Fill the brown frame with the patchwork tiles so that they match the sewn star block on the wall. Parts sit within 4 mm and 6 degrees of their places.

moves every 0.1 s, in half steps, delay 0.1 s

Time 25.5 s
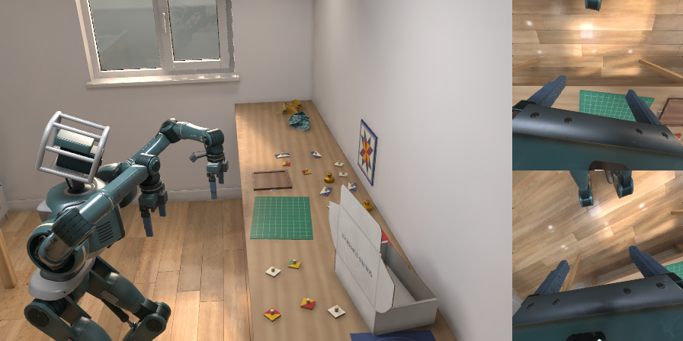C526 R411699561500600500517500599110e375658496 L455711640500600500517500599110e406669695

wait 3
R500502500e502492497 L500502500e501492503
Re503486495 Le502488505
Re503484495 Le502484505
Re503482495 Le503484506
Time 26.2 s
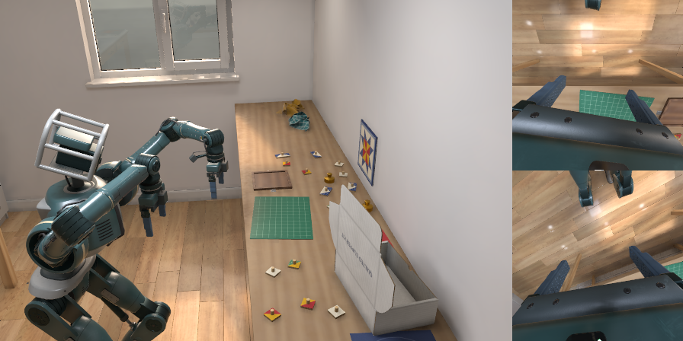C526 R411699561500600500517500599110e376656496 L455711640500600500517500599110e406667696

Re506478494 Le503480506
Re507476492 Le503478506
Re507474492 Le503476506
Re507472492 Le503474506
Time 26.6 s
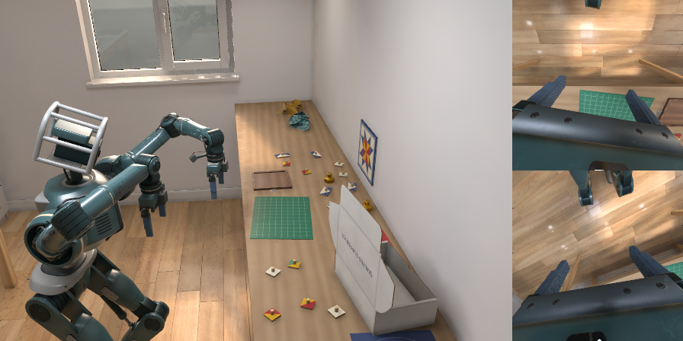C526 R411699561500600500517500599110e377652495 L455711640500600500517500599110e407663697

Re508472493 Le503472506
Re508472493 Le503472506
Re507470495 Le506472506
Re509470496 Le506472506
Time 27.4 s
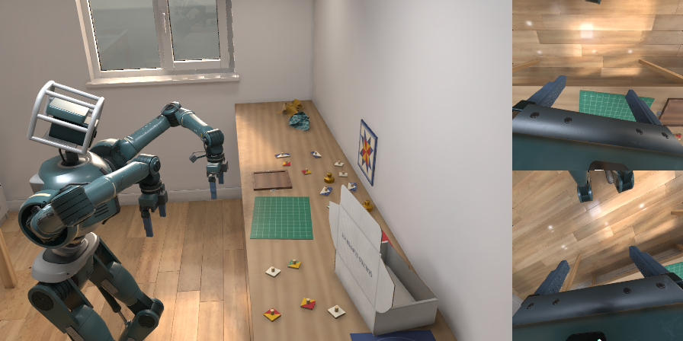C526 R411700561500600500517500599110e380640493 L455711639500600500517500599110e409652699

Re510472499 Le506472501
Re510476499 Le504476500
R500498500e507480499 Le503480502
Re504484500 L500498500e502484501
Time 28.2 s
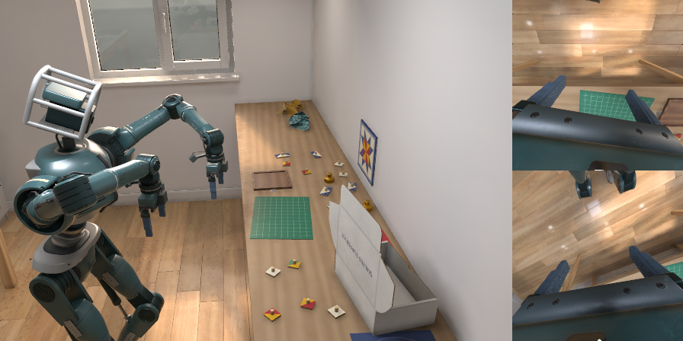C526 R411699561500600500517500599110e383632492 L455711639500600500516500599110e411643699

hold
hold
B502502501
B506507502
B510513503
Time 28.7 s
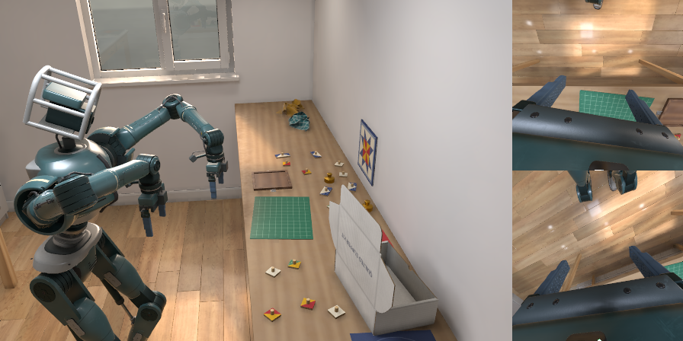C526 R412699561500600500517500599110e384632492 L455711640500600500516500599110e411644699

R502500504 B514518505
B518522506
B521526507
B524530508
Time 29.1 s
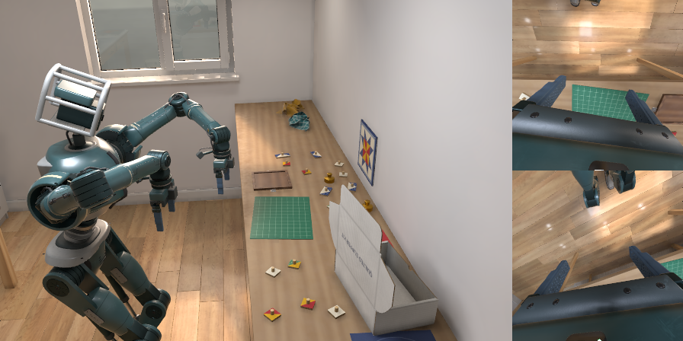C526 R420699569500600500515500599110e391632499 L462711648500600500515500599110e416644706

B527533510
B529535510
B530538510
B531539511
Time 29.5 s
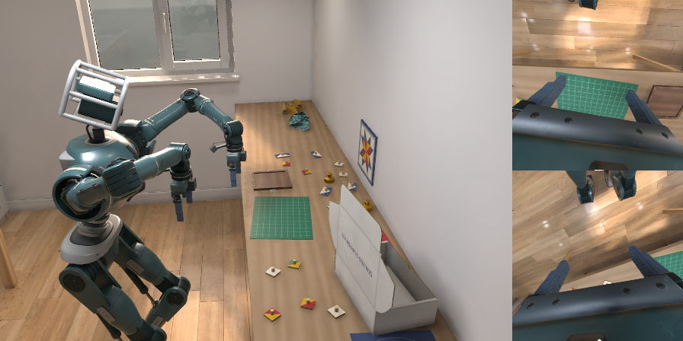C526 R434699584500600500513500599110e407632512 L474711664500600500512500599110e426644720

B531539511
B531539511
B531538510
B529536510
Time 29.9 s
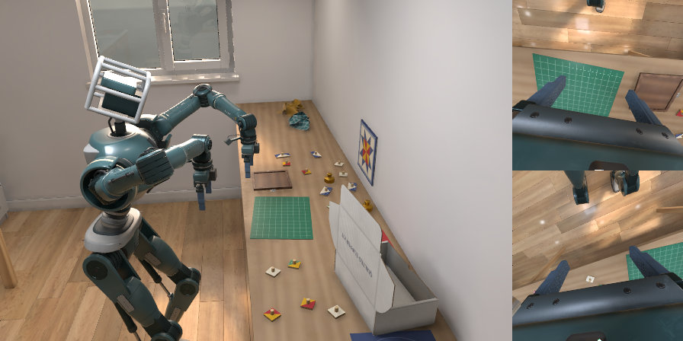C526 R450699601500600500509500600110e425632528 L487711682500600500509500600110e437644737

B527534510
B524530509
B522527508
B519523506
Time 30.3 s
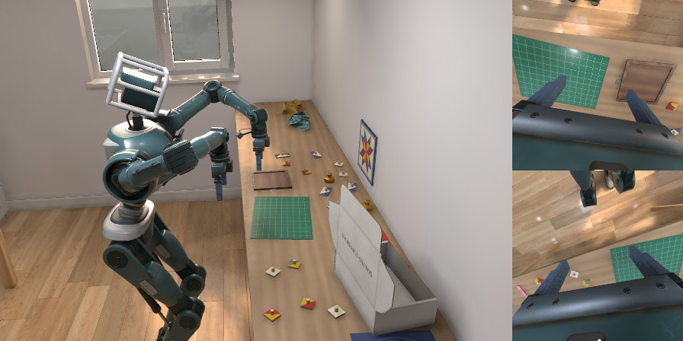C526 R463699616500600500507500600110e440632543 L498711699500600500506500600110e447644752

B515519505
B511513504
B506508502
B503503501
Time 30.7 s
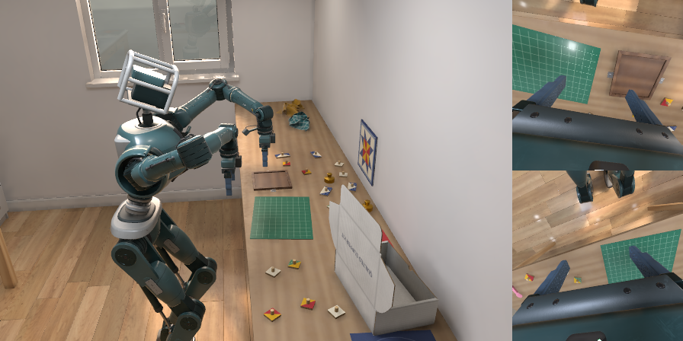C526 R469699624500600500505500600110e449632552 L504711707500600500505500600110e452644761

B504503501
B508507502
B513514504
L502502504 B519520505
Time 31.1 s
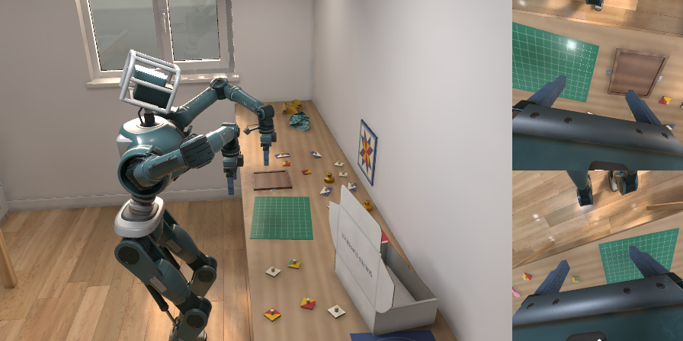C526 R472699626500600501505499600110e451632554 L506710709500600500505500600110e454644763

B524525507
B529529508
B532532509
B535535509
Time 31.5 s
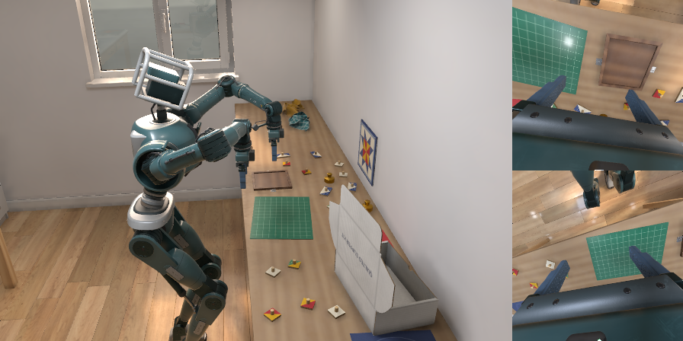C526 R483699638500600500503500600110e463632564 L515711722500600500503500600110e462644773

B536537510
B537538510
B538539511
R500500500 B538538510
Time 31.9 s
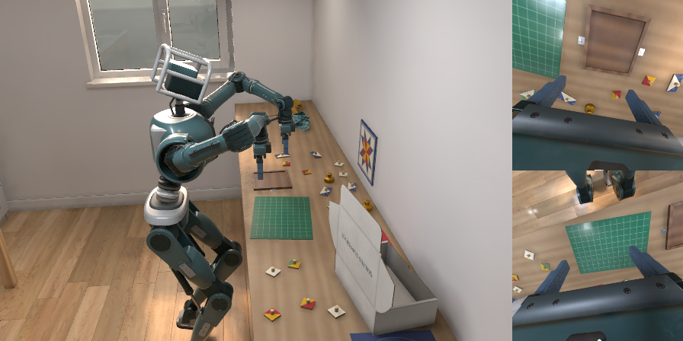C526 R499699656500600500500500600110e481632581 L529711740500600500500500600110e474644790

B536537510
B534535510
B531532509
B528528508
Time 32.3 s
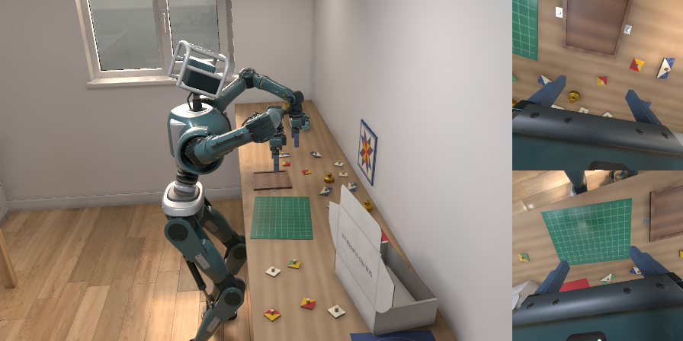C526 R514699673500600500497500600110e499632599 L542711759500600500497500600110e485644807

B524524506
B519519505
B514514504
B508508503
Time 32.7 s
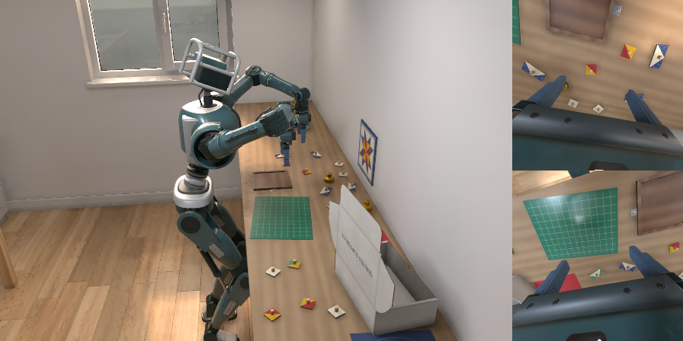C526 R524699685500600500495500600110e510632611 L550711771500600500495500600110e493644819

hold
hold
R498504487501508503460 L507504495501498498460
R498512476500516504460 L523514492499496497460
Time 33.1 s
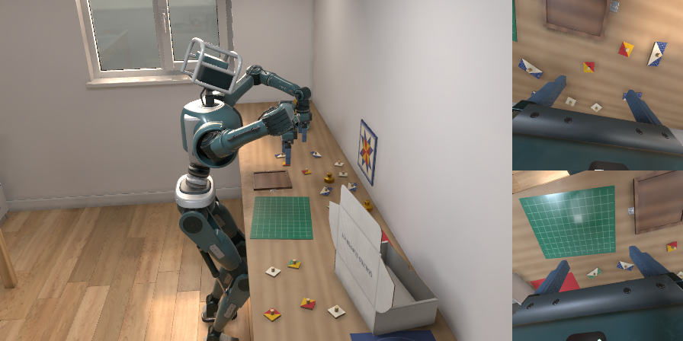C526 R525699686500600500495500600110e513632613 L551711772500600500495500600109e494644821

R495522451500530509460 L546528485500494496460
R488530429501540510460 L567538476500490491460
R479534408502546505460e445530418 L582548469501486489460
R473534397498546499460 L591554465502486488460
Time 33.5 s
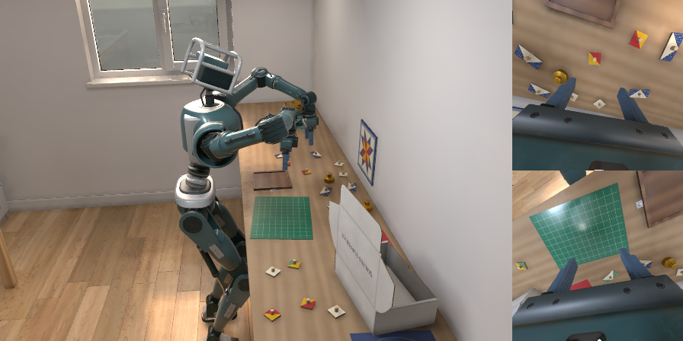C526 R523704675494600502519499598074e509636604 L561717769504600500489500599072e500645816

R471528394498546496460 L596556465502486488460
R474524391497544494464 L598556466502484488466e560534426
R478522389497544494500 L598556466502484488500e557538420
R481524388494544494500 L595556467503486486500
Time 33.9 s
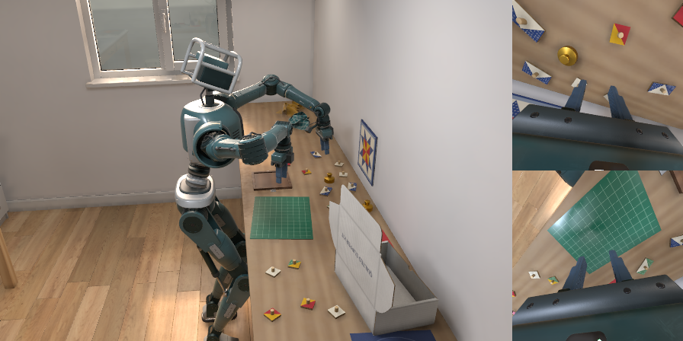C526 R518710652498600502549499587038e492646585 L581729761512599503478500598036e513652803

R482524386495546497500 L586556471502486488500
R483524384495546497500 L574554475503488490500
R479524387495546497500 L550540485502492492500
R476524388497546498500 L529528493
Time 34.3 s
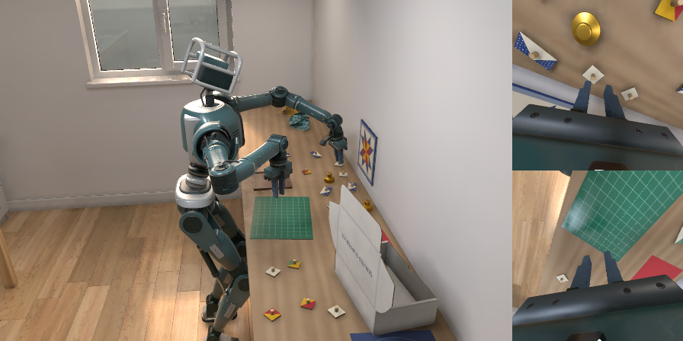C526 R514715629501600500575499567025e468665573 L597740756518598506469499595025e523662786

R468522390497546501500e384578505 L513514501
R461520390499542502500e384548514
R454518391499538502500e387520521
R449516391499536502500e394500525
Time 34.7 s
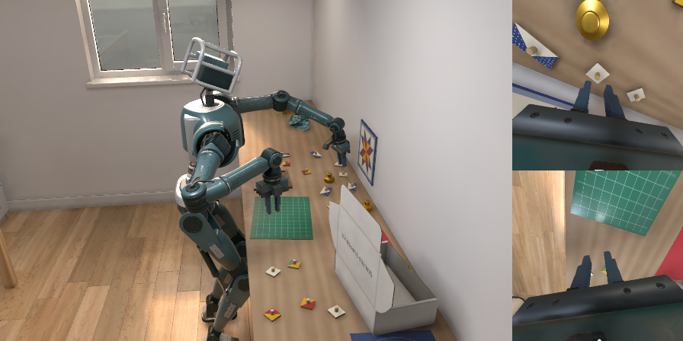C526 R506720607501600500592499540025e444682574 L600743755520598507468500595025e524666782

R456514392499532502500e408480524
R462514389500528500500e432474523
R477516386500526500500e460472514
R495520387500524500500e489484503
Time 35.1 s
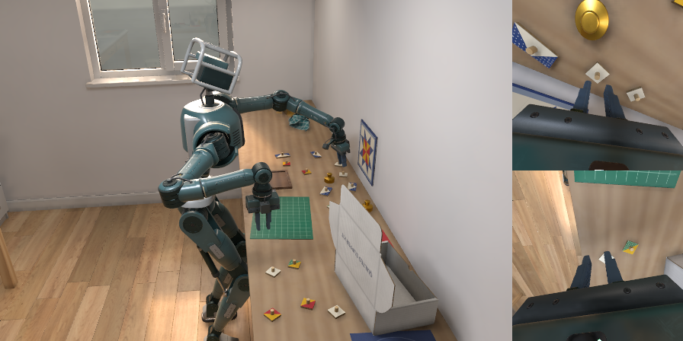C526 R497723585500600501598499518025e424680579 L600742755520598507468500595025e524666782

R518522388500522500500e519488490
R535524394500520500500e543492481
R550526400497518501500e562490476
R564528403497518501500e577492475
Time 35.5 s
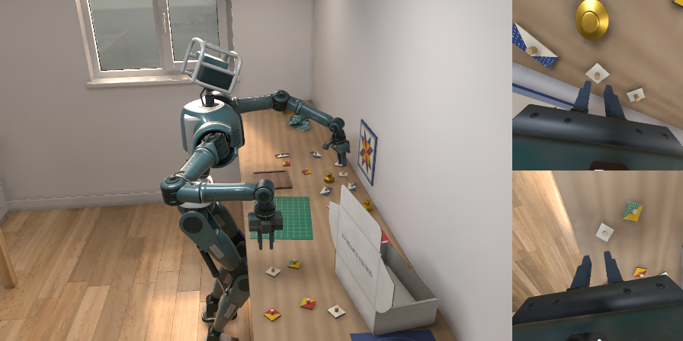C526 R501728562500600501600500503025e426677578 L600743755520598507468500595025e524666782

R575528409498518499500
R578528415498516499500
R585528419498514499500
R586528425498514499500
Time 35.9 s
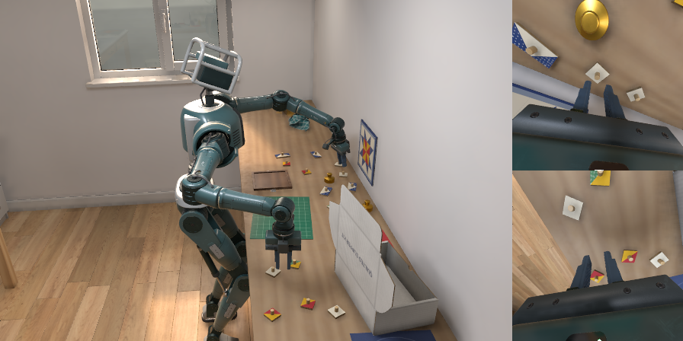C526 R515734543500600501600500490025e444674573 L600742755520598507468500595025e524666782

R581530434498514499500
R569530447497512501500
R549528466
R529524485498502499500
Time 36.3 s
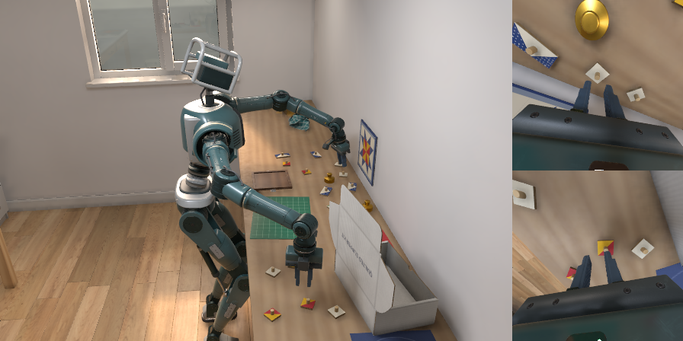C526 R530740530499600500598501481025e468670573 L600742755520598507468500595025e524666782

R512514495
R505504498
hold
hold
hold
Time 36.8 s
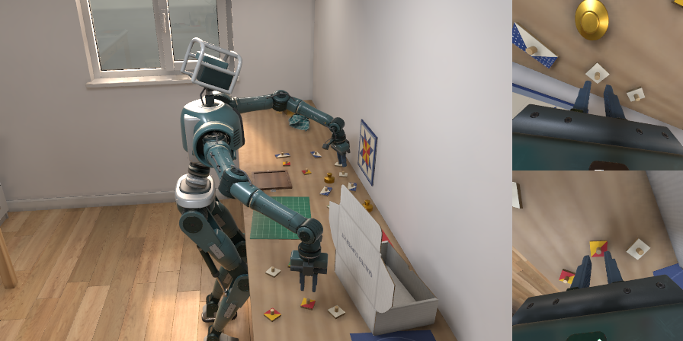C526 R532743529500600500598500480025e475670574 L600742755520598507468500595025e524666782

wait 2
R501500503 L502500501
hold
R502500501
hold
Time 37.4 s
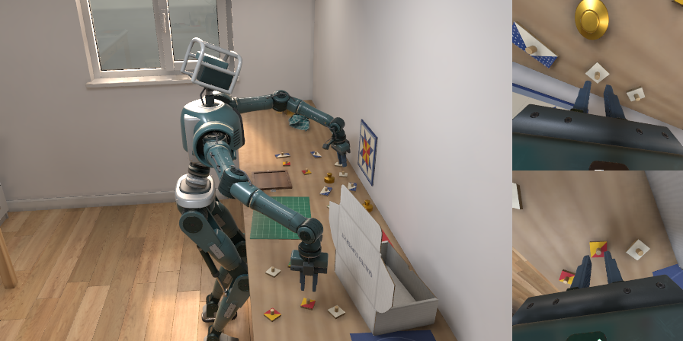C526 R532743529500600500598500480025e475670574 L600742755520598507468500595025e524666782

hold
L500506500
L501514498
L503528499
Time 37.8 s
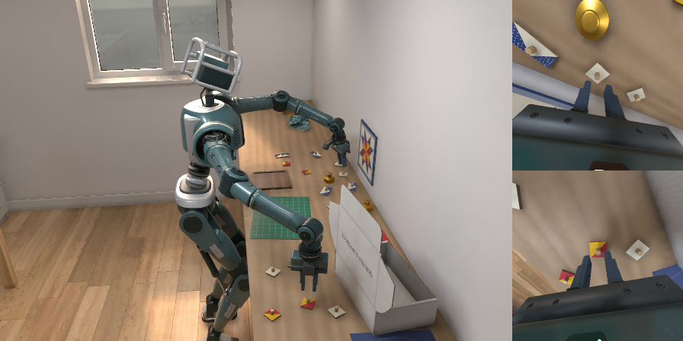C526 R532743529500600500598500480025e475670574 L600743755520598507468500595025e524667782

L504536498
L504538498
L505534498
L506526501
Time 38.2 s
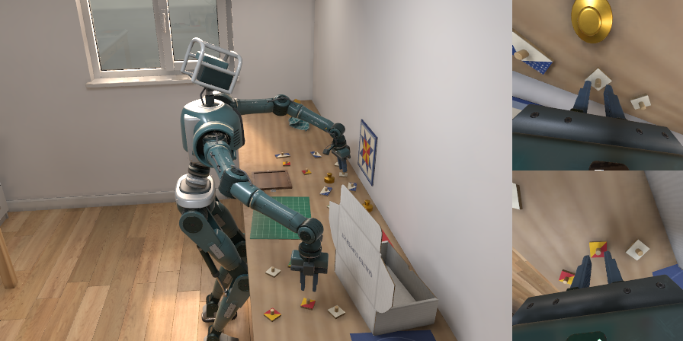C526 R532743529500600500598500480025e475670574 L601750755520598507468500595025e525671780

L504518500500500500475
L502510501
hold
hold
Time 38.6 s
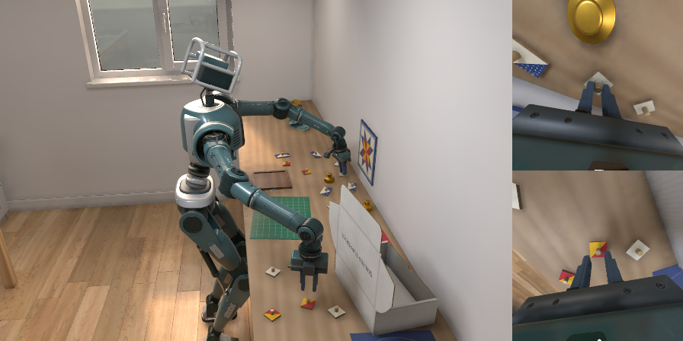C526 R532743529500600500598500480025e475670574 L602754755519598507468500595012e525675777

hold
hold
L500498500
L500488500
L500472500
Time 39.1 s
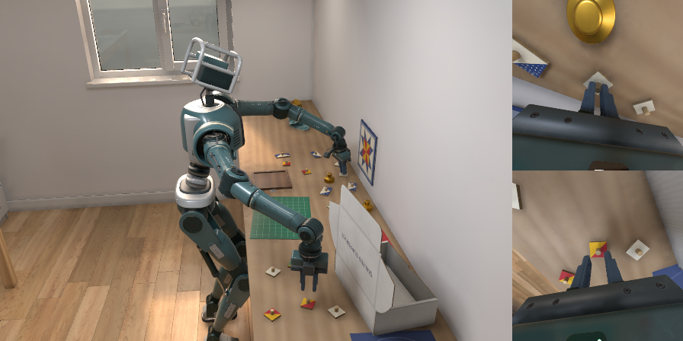C526 R532743529500600500598500480025e475670574 L601753755520598507468500595010e525675778

L495452504500496500500
L485440510500488500500
L461446533501468498500
L432462551501446498500e473430572
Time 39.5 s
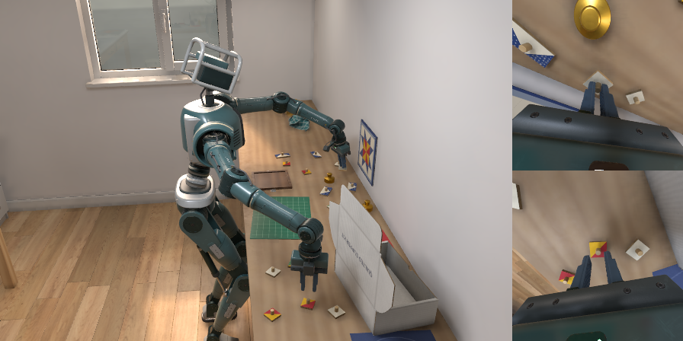C526 R532743529500600500598500480025e475670574 L600743757520598508463500593010e524668781

L409480559500432500500e466438575
L400490551499426502500e463462573
L391498537499424502500e461474568
L389504522499424502500e465486558
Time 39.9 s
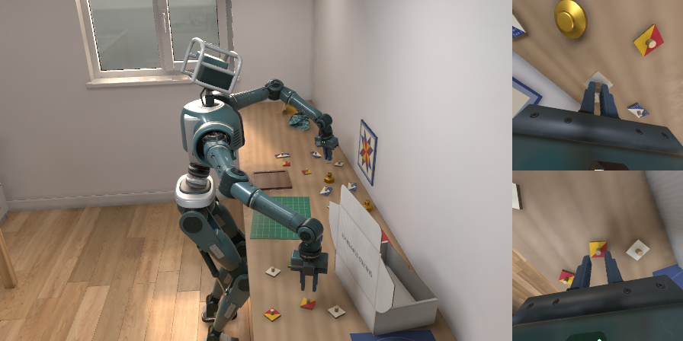C526 R532743529500600500598500480025e475670574 L581739768515598516424501565010e518656797

L386508506501424503500e472498546
L387512493502424501500
L391510482504424500500
L394506476504426500500
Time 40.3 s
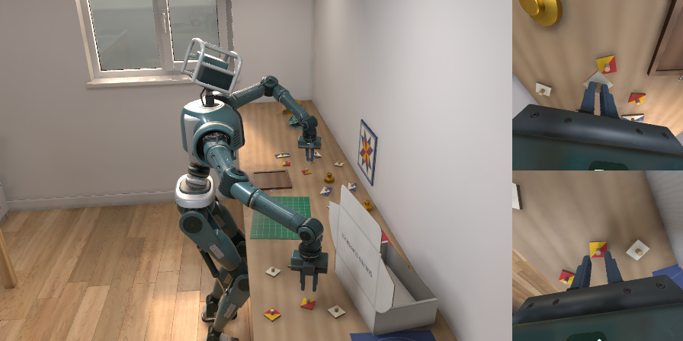C526 R532743529500600500598500480025e475670574 L558741769504597522401501517010e511654807

L392500475502424501500
L390500479499426502500
L398502486497432501500e478494527
L411506491496442500500
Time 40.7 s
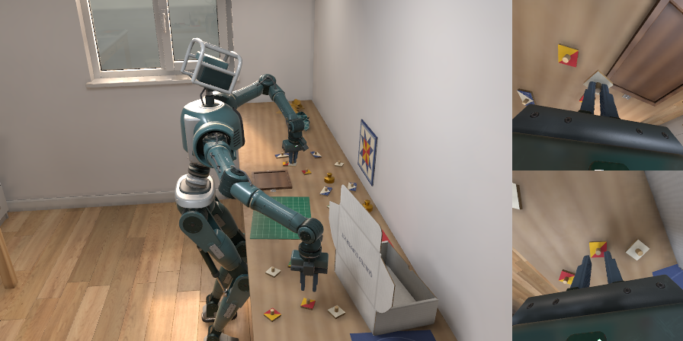C526 R532743529500600500598500480025e475670574 L535741764492597522406500465010e509653810

L441514494496460500500
L470520497497478501500e494522515
L491516500500492500500
hold
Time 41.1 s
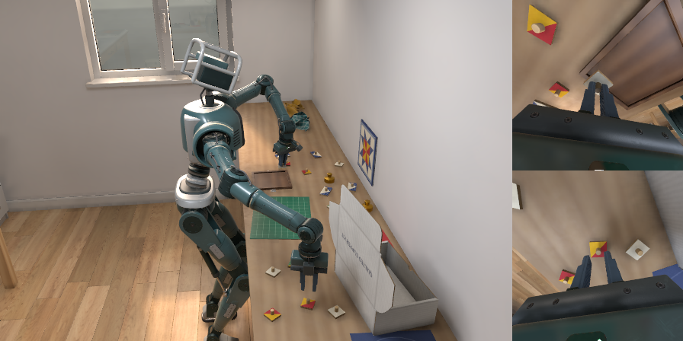C526 R532743529500600500598500480025e475670574 L525744763488598517418500443010e505655815

hold
hold
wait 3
L498508499
L498518496500498500500
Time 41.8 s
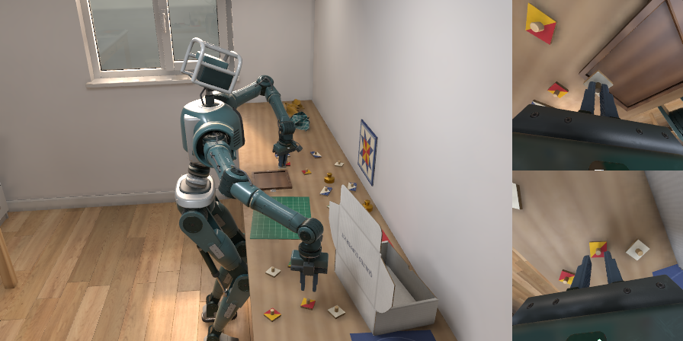C526 R532743529500600500598500480025e475670574 L525745763488598517418500443010e506656815

L498526496
L497528498
L498524499
L500520500
